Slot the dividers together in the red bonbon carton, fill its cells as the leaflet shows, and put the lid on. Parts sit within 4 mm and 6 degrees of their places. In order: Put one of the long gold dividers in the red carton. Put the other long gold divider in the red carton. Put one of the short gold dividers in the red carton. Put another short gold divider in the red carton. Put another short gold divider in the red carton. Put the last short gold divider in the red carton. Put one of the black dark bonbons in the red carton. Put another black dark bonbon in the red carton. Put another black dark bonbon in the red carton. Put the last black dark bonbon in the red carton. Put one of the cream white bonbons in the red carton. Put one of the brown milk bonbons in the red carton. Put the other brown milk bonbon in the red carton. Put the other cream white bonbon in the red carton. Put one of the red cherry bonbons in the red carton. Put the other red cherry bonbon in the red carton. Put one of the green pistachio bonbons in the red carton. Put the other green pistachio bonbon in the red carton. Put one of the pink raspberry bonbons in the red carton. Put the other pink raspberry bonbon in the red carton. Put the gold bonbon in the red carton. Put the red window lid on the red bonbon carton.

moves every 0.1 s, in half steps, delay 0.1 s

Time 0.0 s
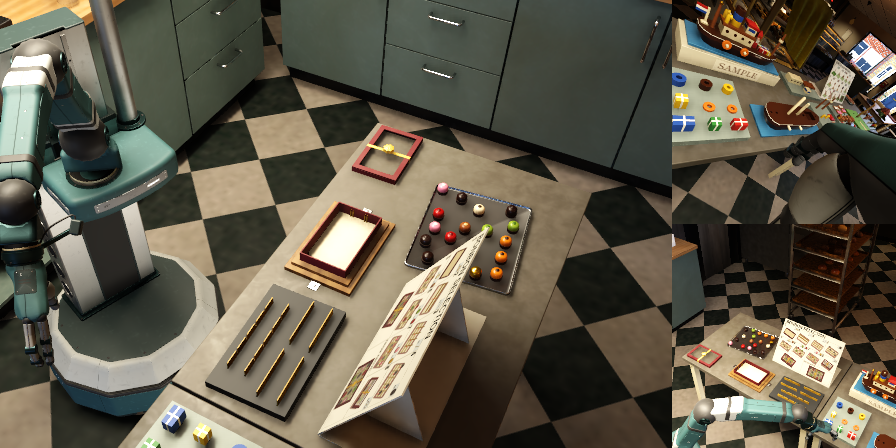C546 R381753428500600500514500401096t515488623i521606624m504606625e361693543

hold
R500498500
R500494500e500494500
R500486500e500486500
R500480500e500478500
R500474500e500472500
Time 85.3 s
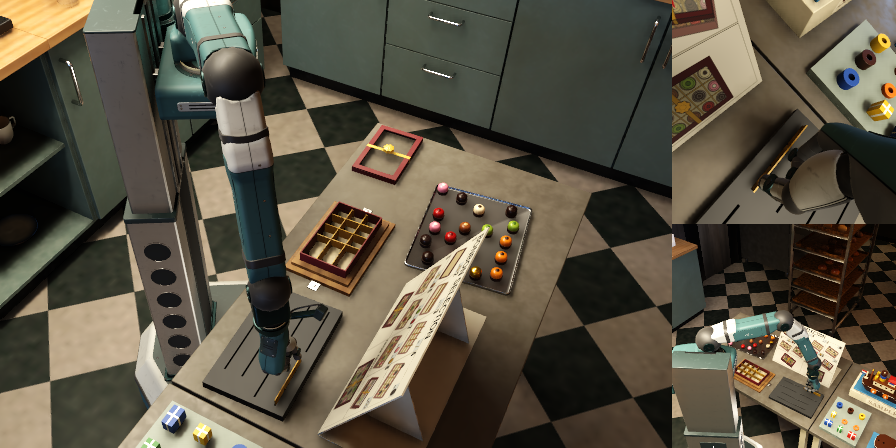C546 R484793443525580555466560428000t531546622i520538569m505548620e464658479

R497500492
R500500500500500500500
hold
hold
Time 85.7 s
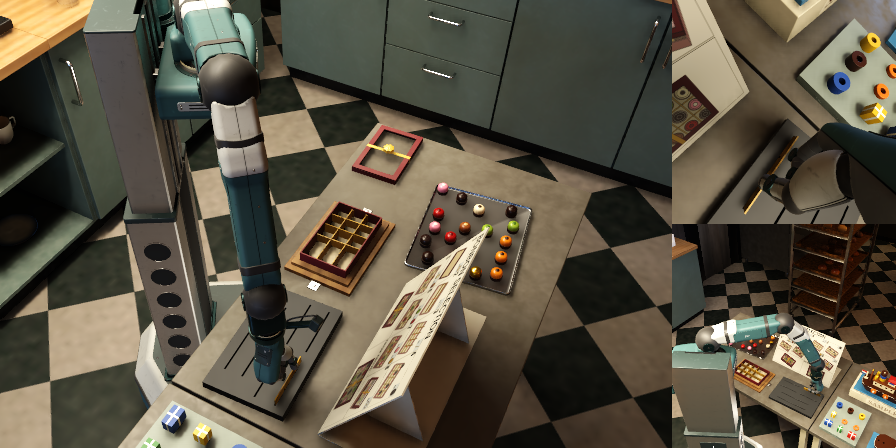C546 R483793437529580553461560430000t531546622i520538569m505548620e462660479

R504520498
R510536497500498500500
R512536497
R510526497
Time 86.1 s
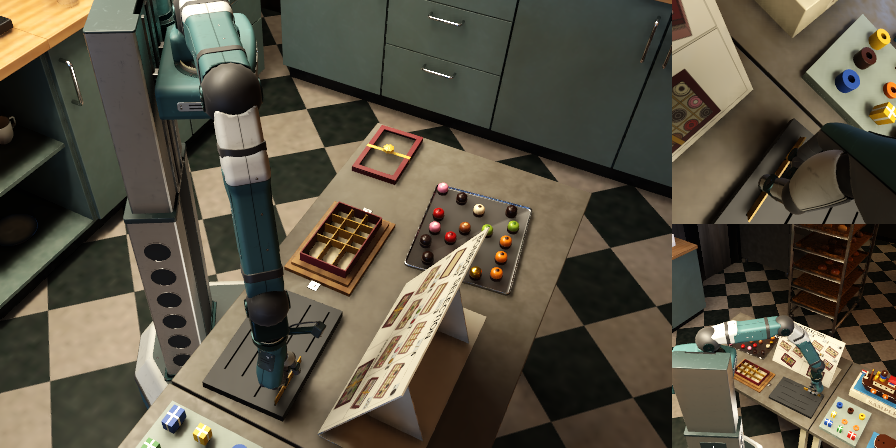C546 R483797437529580553462560430000t531546622i520538569m505548620e463664478

R506514499
hold
hold
hold
Rt487504498
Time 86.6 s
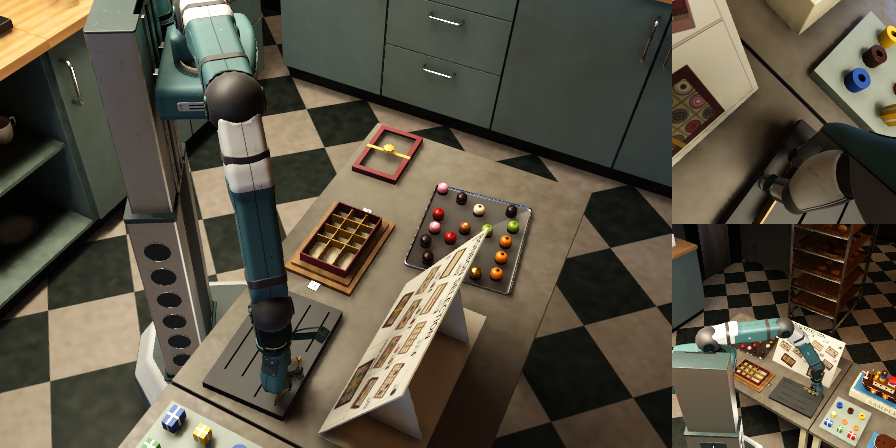C546 R485800437529580553462560430000t531546622i520538569m505548620e464668478

hold
hold
hold
Rt496504499
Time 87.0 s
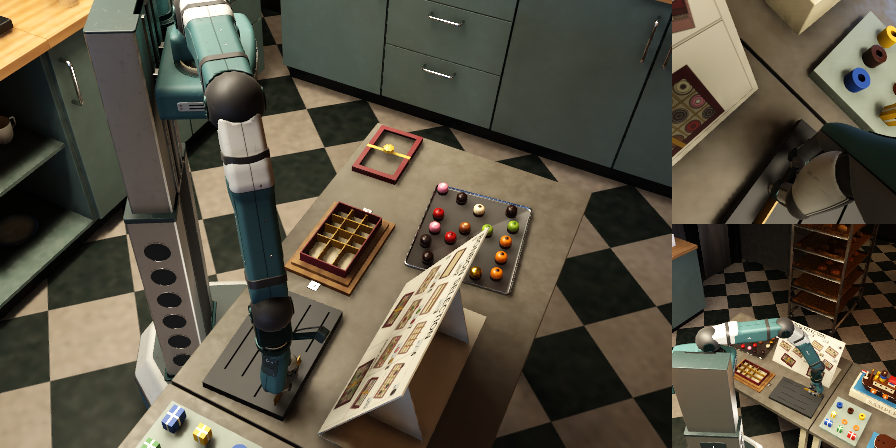C546 R485800437529580553462560430000t520549620i520538568m505548620e464668478

Rt494506499m500499500
Rt493507498
R498500500t492508497m500498499
Rt492508496
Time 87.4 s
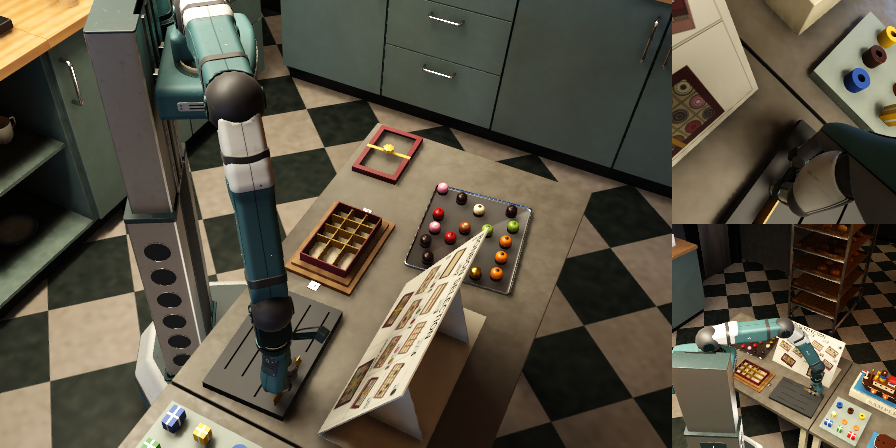C546 R485800437529580553462560430000t518549621i520539569m505548621e464668478

Rm500498498
hold
hold
R500488500
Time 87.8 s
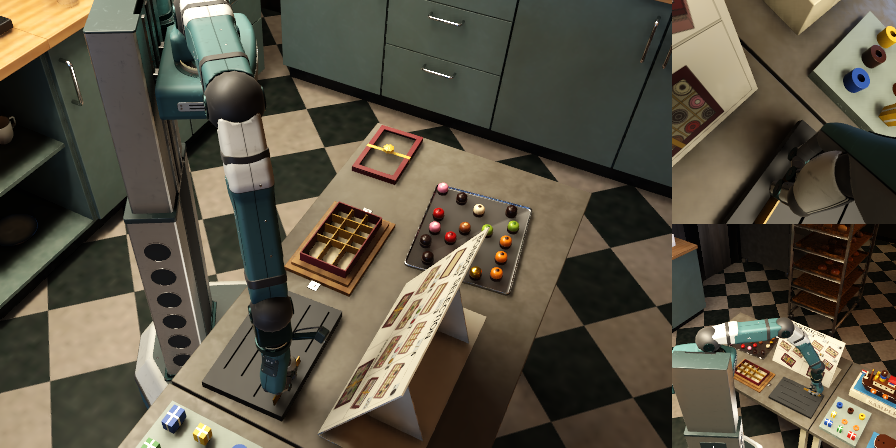C546 R485800437529580553462560430000t517550621i520539569m504548620e464668478

R500470502
R502444504500496500500
R502428516500492500500
R512446545498480500500
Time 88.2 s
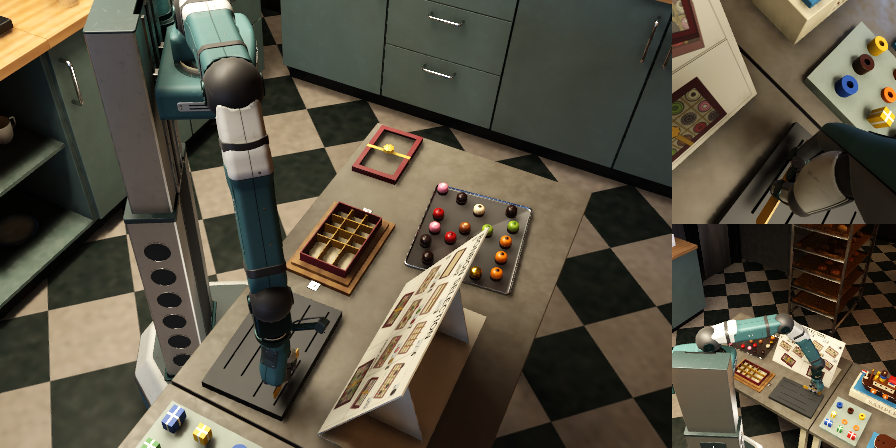C546 R485792437528580553463560429000t517550621i520539569m504549620e464661479

R519476574498468500500
R522494586498462500500
R522498586498462500500
R522500584498462500500
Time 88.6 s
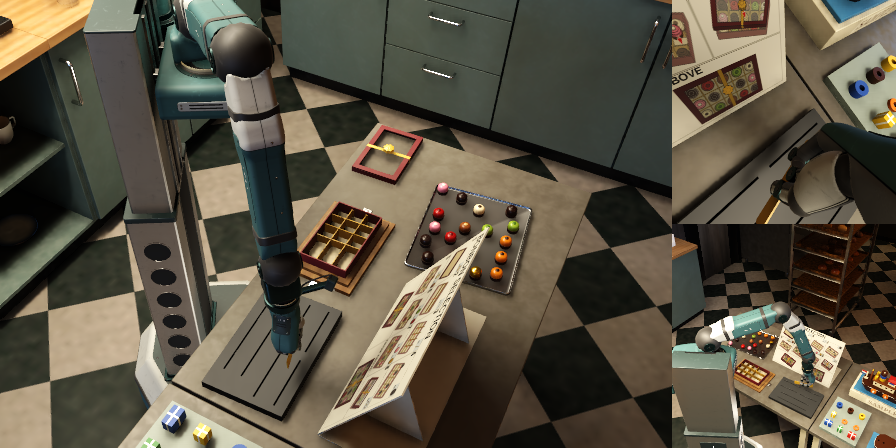C546 R488787451517581556478559422000t517550621i520539569m504549620e468649483

R520500582498462500500
R519500580498460500500
R519500578500462500500
R521500576500462500500
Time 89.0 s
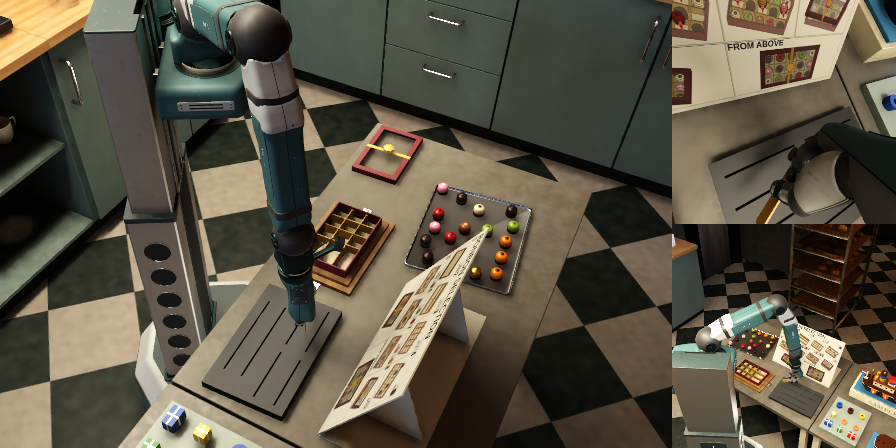C546 R492787471499582557505557418000t517550621i520539569m504549620e475644488

R521500574498462500500
R519500574498462500500
R517500572498462500500
R518498570498462500500
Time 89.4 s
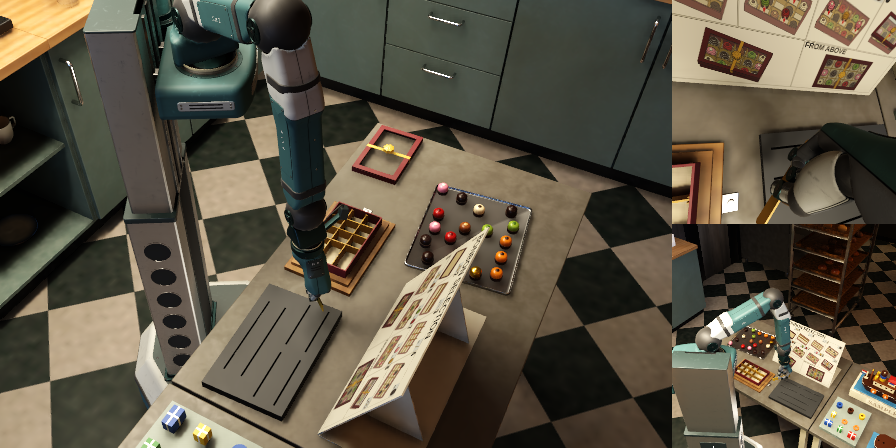C546 R495787487483583553528555422000t517550621i520539569m504549620e482641493

R518498568498462500500
R518500568498462500500
R516500566498462500500
R516500564498462500500
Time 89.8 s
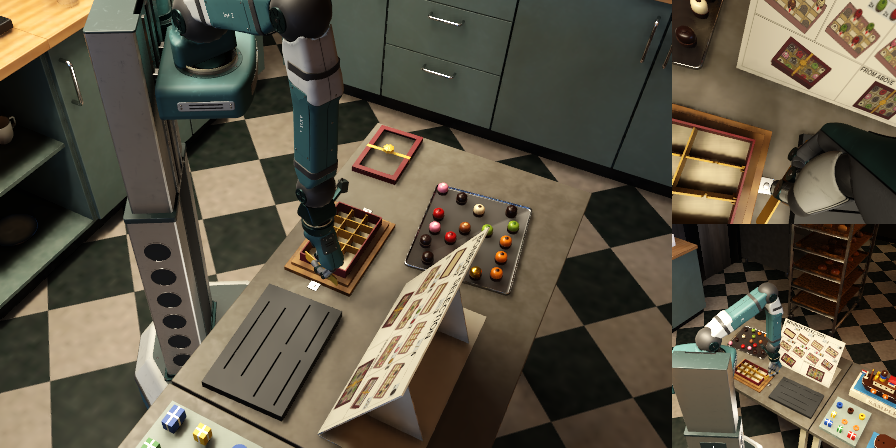C546 R498787501469584544550554432000t517550621i520539569m504549620e491639500

R516500564498462500500
R514500562498462500500
R515502558498466500500
R510508545500474500500
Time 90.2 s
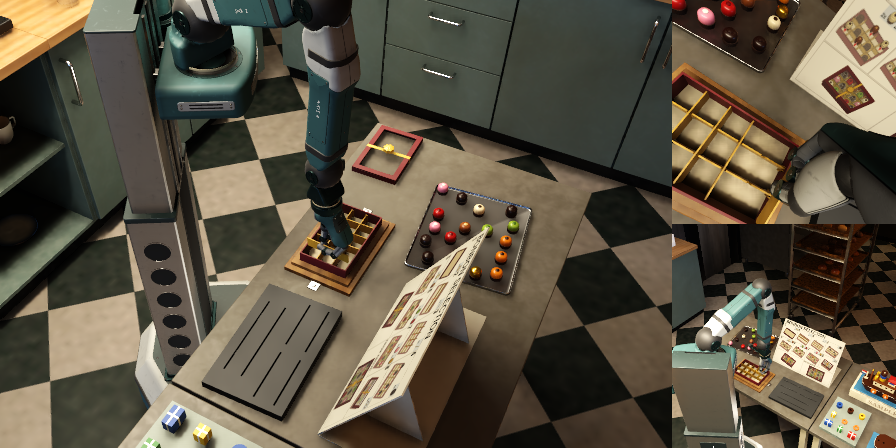C546 R500787512459585533565553446000t517550621i520539569m504549620e499639509

R507514529500482500500
hold
hold
R500500500
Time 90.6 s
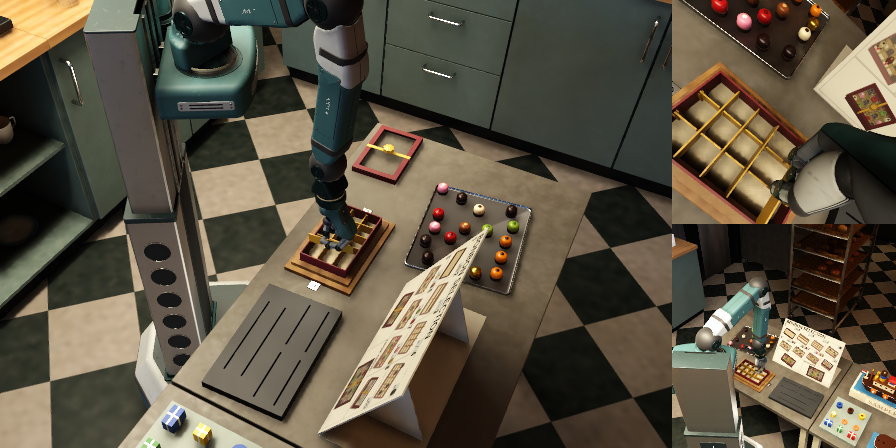C546 R501789518455585527572553455000t517550621i520539569m504549620e504641513

hold
R500502502
R502508504500502498500
R504514504500506498500
R502514502
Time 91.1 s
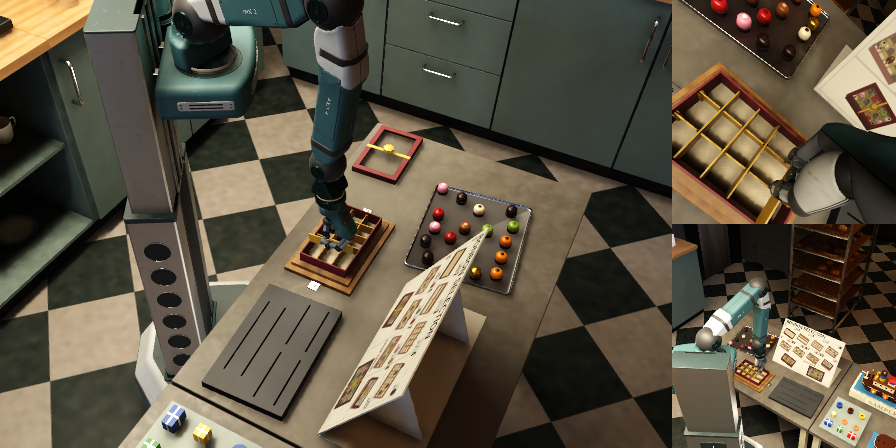C546 R501789519455585527572552455000t517550621i520539569m504549620e504641513

R500510502
R498506502
R496506502
R496506502
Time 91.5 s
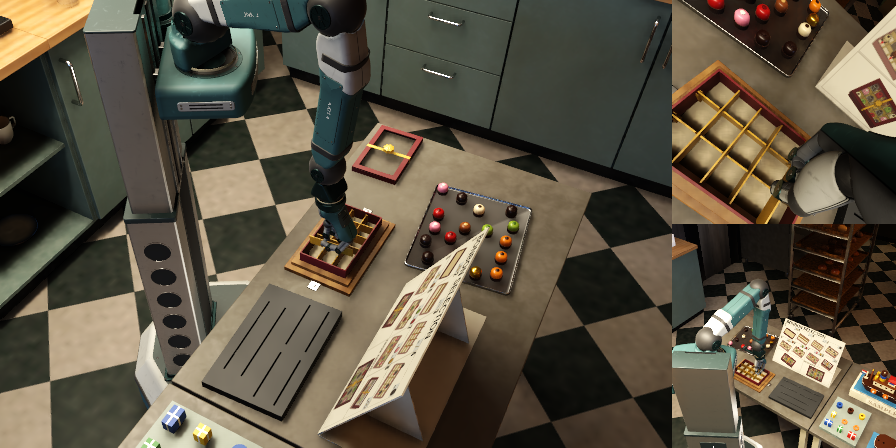C546 R502792520456585528571552453000t517550621i520539569m504549620e505644513

R498506500
R500506498502500502500
R502508498505500507500
R502508498507500509500
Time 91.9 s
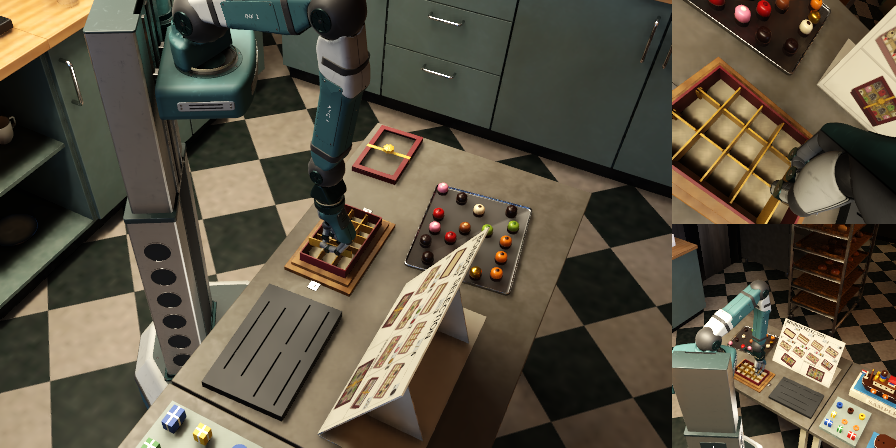C546 R501793519456585528571553453000t517550621i520539569m504549620e505645512

R504508496505500509500
R502510496504500504500
R500512498502500502500
hold
